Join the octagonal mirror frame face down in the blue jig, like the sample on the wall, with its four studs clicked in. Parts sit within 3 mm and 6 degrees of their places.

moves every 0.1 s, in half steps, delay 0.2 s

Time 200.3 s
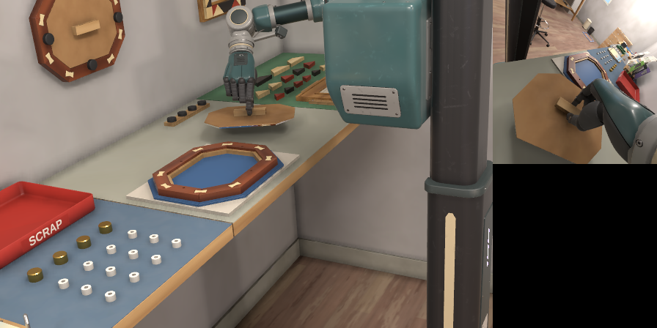C522 R486628644501600494504494400005t515532624i515562625m507544565r490541558l479541552e558572673

R462498369497434499500m499501499r499502499e372508457
R460496370497434499500e368510441
R459496371497434499500e368506427
R463502378497438499500e379508418
R468506391499446498500e396508415
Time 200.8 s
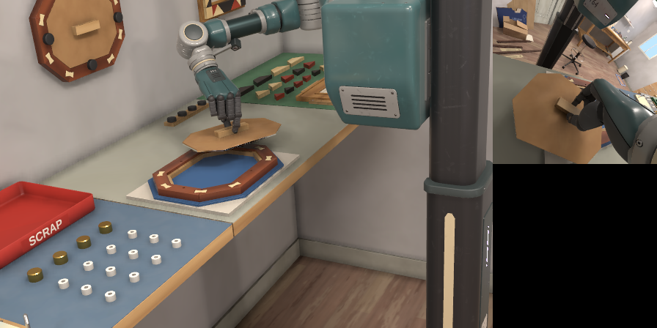C522 R475627610505600493561491421006t515532624i515562625m506545562r490542556l478542551e524574660

R478508420499460498500e426510430
R487510450500474500500e452506450
R494506478
R498500492
R502498499500500500500
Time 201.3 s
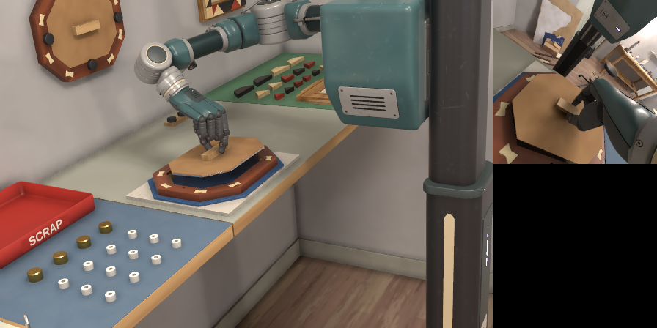C522 R468630588509599495586490451006t515532624i515562625m506545562r490543556l478542551e506575644

hold
hold
R501502497497500499500
R499508498496500500500
R500512500
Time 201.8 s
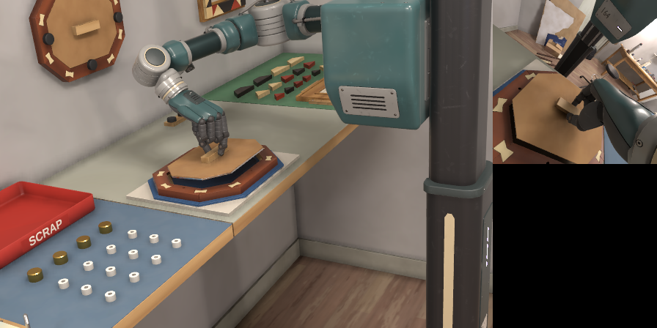C522 R468630588509599495587490451006t515532624i515562625m506545562r490543556l478542551e506576644

R500512500
R501510497500500500500
R499506498
R497504499
R496502500501500502500
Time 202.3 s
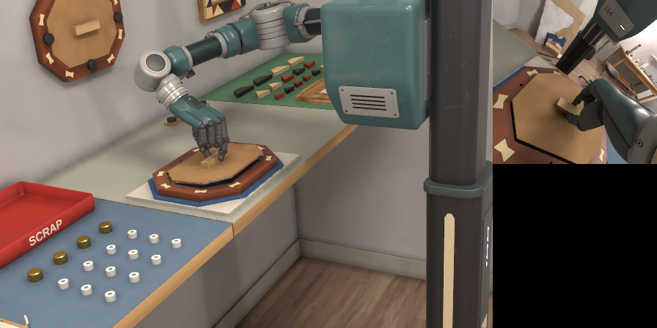C522 R468634588509599493587489451006t515532624i515562625m506545562r490543556l478542551e506578644

R499504498504500507500
R502506496505500509500
R504502495504500507500
R502498496
hold
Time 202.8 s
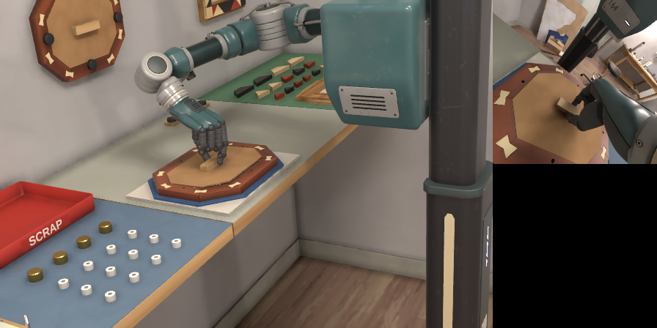C522 R467635589505600495587493451006t515532624i515562625m506545562r490543556l478542551e507578645

hold
hold
R501490497
R501482497
R502476499
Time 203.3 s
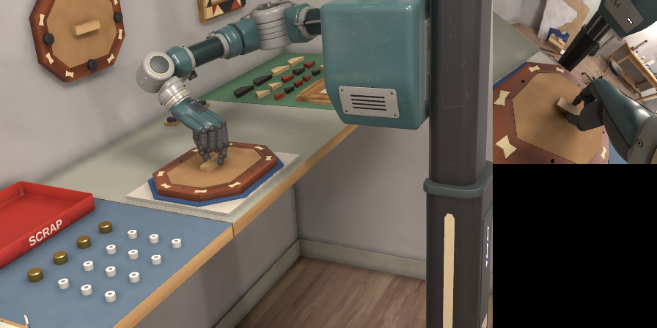C522 R467635589504600496587494451006t515532624i515562625m506545562r490543556l478542551e507578645

R503474498499500498500
R504480495497500495500e496490498
R503490494493500492500
R501496495494500494500
R502498496
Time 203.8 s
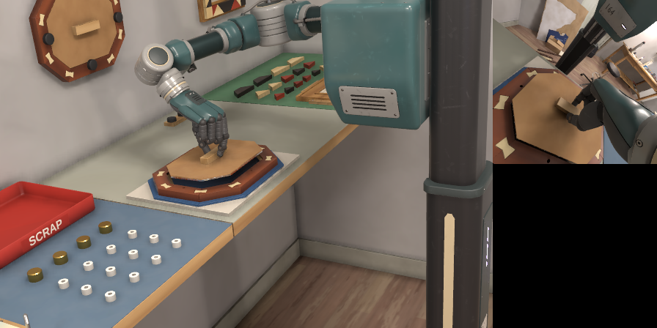C522 R468630589506600494587491451006t515532624i515562625m506545562r490543556l478542551e507576645

hold
hold
R501498497
hold
hold
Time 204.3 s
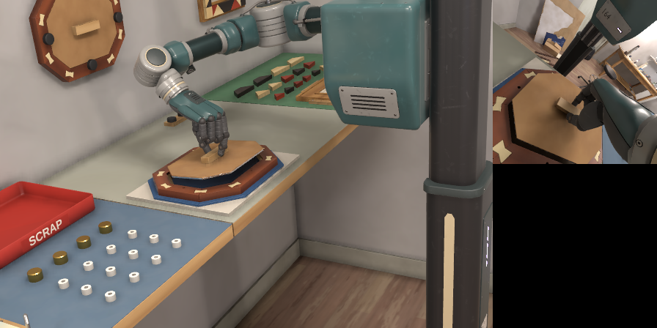C522 R468630588508599492587489451006t515532624i515562625m506545562r490543556l478542551e507576645

R502500499
hold
hold
hold
R499500498502500499500
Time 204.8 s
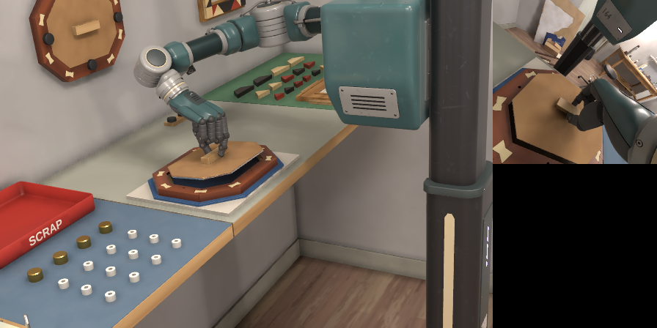C522 R468631588508599492587489451006t515532624i515562625m506545562r490543556l478542551e507576645

R499504498501500497500
R499510498
R499512498
R501510497
R501506497
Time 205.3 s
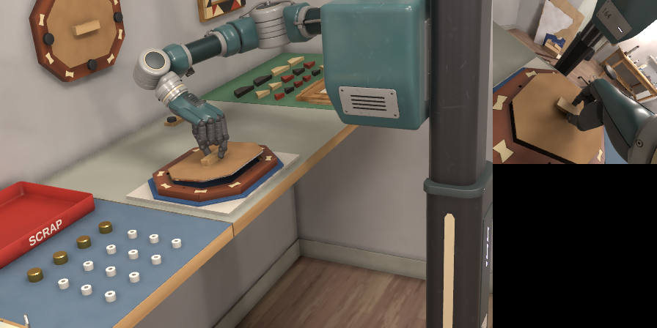C522 R468633589510599492586488451006t515532624i515562625m506545562r490543556l478542551e506578644

R497504499501500502500
R494502501502500503500
R497504499503500505500
R502506496505500509500
R505504497
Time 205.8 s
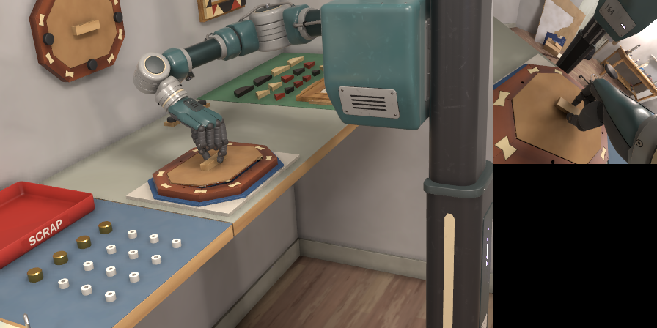C522 R467635589508599493587489451006t515533624i515562625m506545562r490543556l478542551e506578644

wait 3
R501500497t501509497i502490497
Rt499500500i500499500
Rt500499500i500501500
Rt500499500i500502500
Rt500498500i500502500
